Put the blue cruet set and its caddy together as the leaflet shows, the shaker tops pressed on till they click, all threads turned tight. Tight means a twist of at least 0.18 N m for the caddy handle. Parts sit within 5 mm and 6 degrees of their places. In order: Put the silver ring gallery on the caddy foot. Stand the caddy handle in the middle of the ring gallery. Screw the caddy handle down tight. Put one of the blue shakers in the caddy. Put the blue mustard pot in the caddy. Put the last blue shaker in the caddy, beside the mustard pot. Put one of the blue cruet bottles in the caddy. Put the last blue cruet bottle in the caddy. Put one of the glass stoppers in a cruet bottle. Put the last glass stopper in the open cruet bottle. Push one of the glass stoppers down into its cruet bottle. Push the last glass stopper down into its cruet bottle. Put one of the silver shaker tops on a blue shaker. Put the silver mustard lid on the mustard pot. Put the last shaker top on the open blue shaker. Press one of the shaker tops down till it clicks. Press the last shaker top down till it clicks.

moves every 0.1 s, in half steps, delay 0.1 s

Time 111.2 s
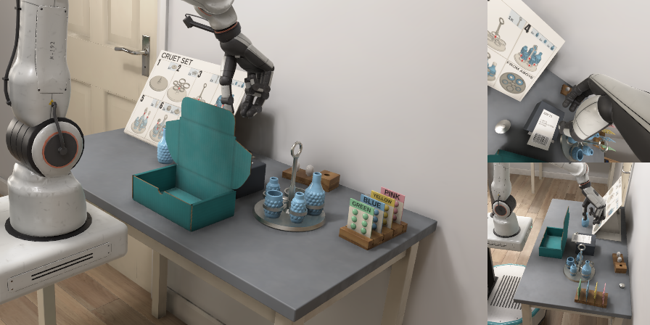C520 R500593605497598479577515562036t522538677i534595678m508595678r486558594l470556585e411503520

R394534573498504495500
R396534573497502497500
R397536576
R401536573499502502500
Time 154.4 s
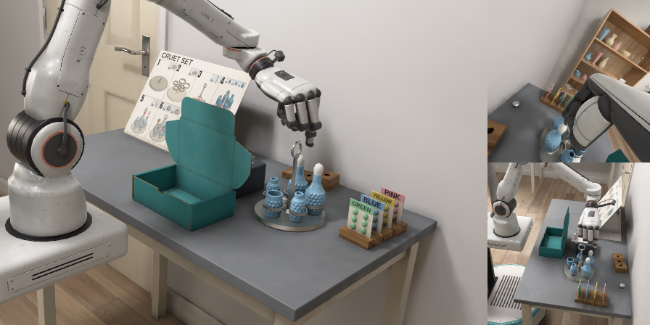C520 R545601576529595487566471431000t530562614i525567677m509562606r486557594l469555585e432509539

Rt499501511i498512503
Rt497489541i497538506
Rt494455560i497561503
Rt493430546i498560497l501500500
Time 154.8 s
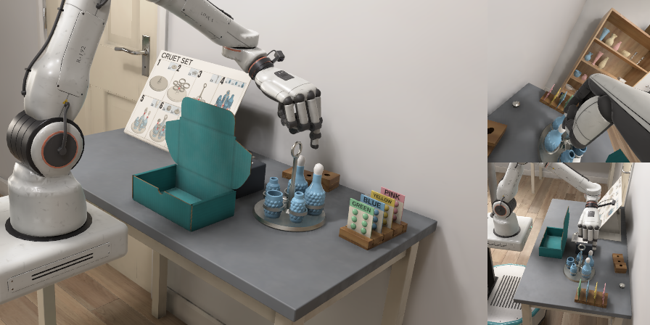C520 R545602576529595487566471431000t528558644i522594682m509562606r486557594l469555585e431509539

Rt495439518i500542493
Rt498465499
Rt499486497i501507498
hold
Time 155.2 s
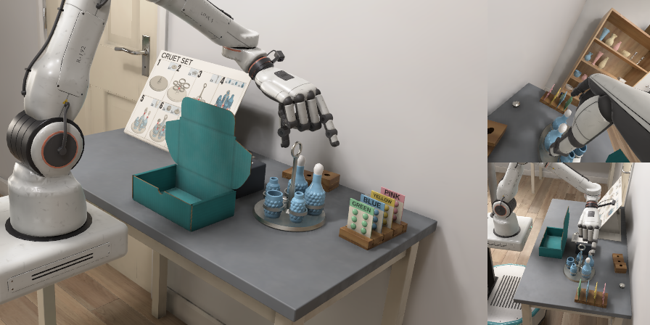C520 R545602576529595487566471431096t522488676i521648676m509562606r486557594l469555585e431509539

Rt500500501i500497501
R503498499t500513502i500487502
R506496500502500501500t500518502i500482502
R508494501i500486500
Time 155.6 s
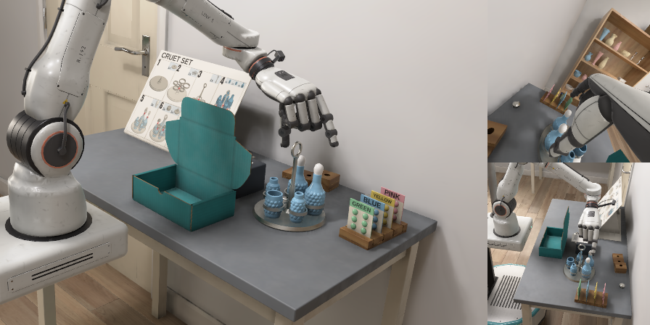C520 R545601576529595488566471431086t521493677i521639678m509562606r486557594l469555585e432509539

R508494501503498499500t500509500i500489500
R514498503504498500500t500510500i500489500
R519500505504498500500t500510499i500487500
R526502506504496501500t500510500i500489500
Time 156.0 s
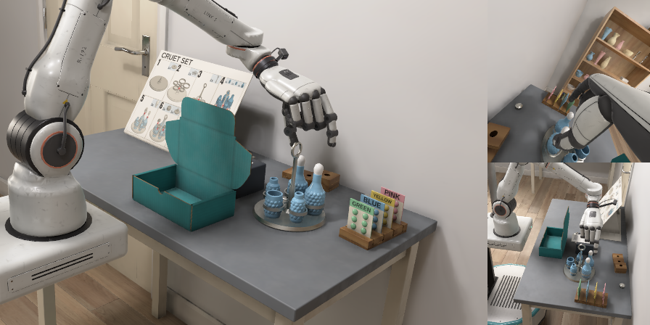C520 R548601577529595490567473431062t521508677i522621678m509562606r486557594l469555585e433509539

R529504507506496502500t500510500i500488500
R533508509508496501500t500510500i500488500
R534510511508494501500t500510500i500488500
R538514513508494501500t500510500i500489500
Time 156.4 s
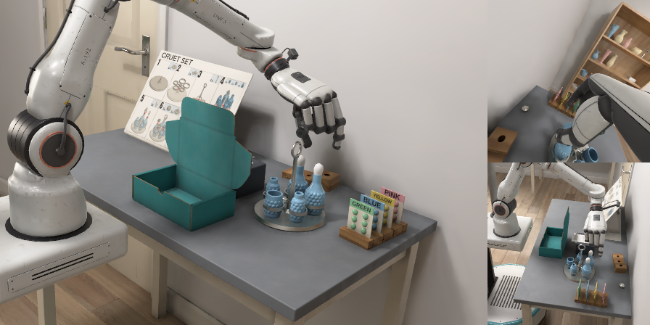C520 R555603580528596495569477432041t521521677i522606678m509562606r486557594l469555585e436511540

R542518514511492500500t500510500i500495500
R542520512511492500500t500510500i500496500
R542522512511492500500t501511498i501486497m500500498r500501498l501501498
R544526513512494503500t500501500i500498500m499500500r500501500l501500500
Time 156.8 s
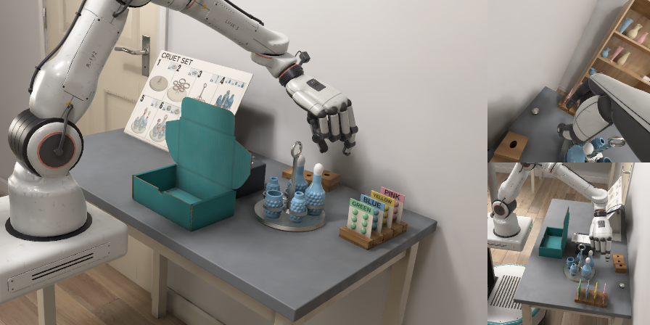C520 R564607584526596503573482434025t521534677i522598678m509562605r486557594l469555585e442514542

R541532510512494503500t500505499i500495499m499500500l501500500
R542536508510492502500t500499501i499506501m500500501r500500501
R540536507510492502500
R538534506510492502500
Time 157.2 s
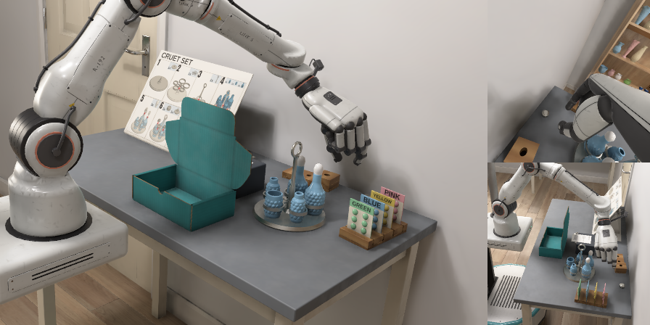C520 R574615587523597512577489437019t522537676i522594678m509562605r486557593l470555584e449518544

R535530505510494502500
R531528503508494501500
R530526501508494501500
R527524502508496501500
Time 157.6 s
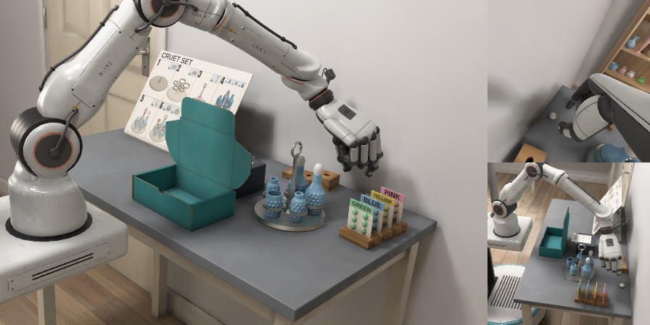C520 R581622588520596519580495440021t522536677i522596678m509562605r486557593l470555584e456522545

R523522501506498500500
R519518501504496500500
R513514501504496501500
R511510500
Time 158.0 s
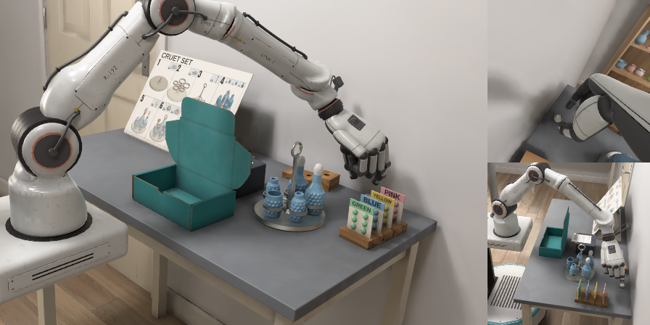C520 R586627589518596523582499443021t522536677i522596678m509562605r486557593l470555584e460526545

R511512500503498499500
R507512498
R503510499502500501500
R498508499
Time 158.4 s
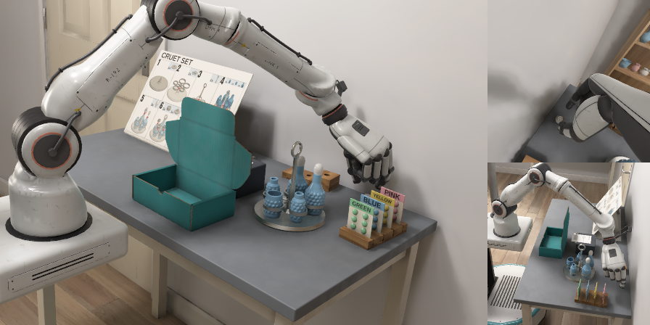C520 R589630589517595525583500444021t522536677i522596678m509562605r486557593l470555584e463528545

R498508499
R498506499
hold
hold
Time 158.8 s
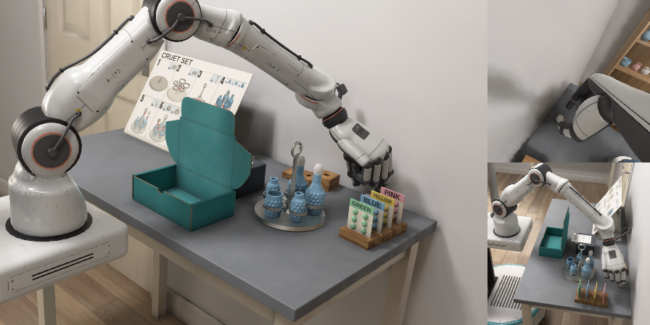C520 R589632589517595525582500443021t522536677i522596678m509562605r486557593l470555584e464529545

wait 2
R503510503
R506522507
R506532507
R503530503
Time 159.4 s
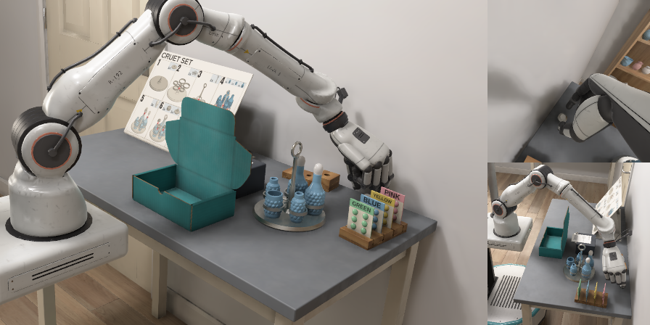C520 R590635590517595525582500443021t522536677i522596678m509562605r486557593l470555584e465531546

R500528500
R500518500501500498500
R498510499
hold
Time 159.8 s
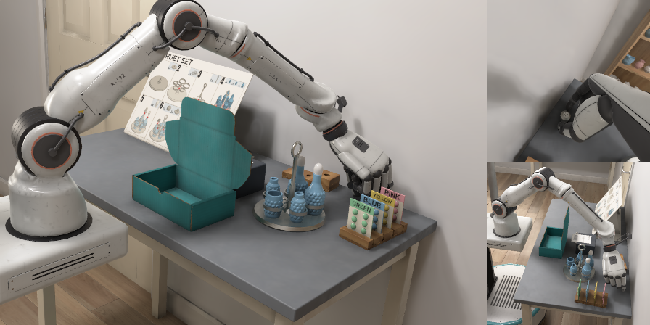C520 R590640591517595526582500443021t522536677i522596678m509562605r486557593l470555584e467533547

Rt499499500
hold
Rt499503500i499498500
Rt499505500i499496500
R498502499i500496500
Rt499506500i500495500
